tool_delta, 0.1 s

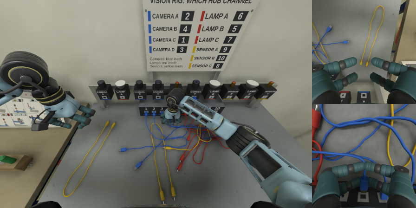R 89 548 357, 0 100 3, -100 0 -6, 0, tips 19 -5 107, 19 6 107, -19 13 108, -19 -12 107. L -287 339 212, 0 100 -1, -100 0 0, 25, tips 19 21 109, 19 -21 109, -19 -21 109, -19 21 109. Base. Head 0 47. Camera 575, 0 73 68, 100 0 0

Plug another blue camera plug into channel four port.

R500500500500500500500t500511490i500484485m500482485r500517485 L500500500500500500501t500500500i500500500m500500500r500500499 B500500500
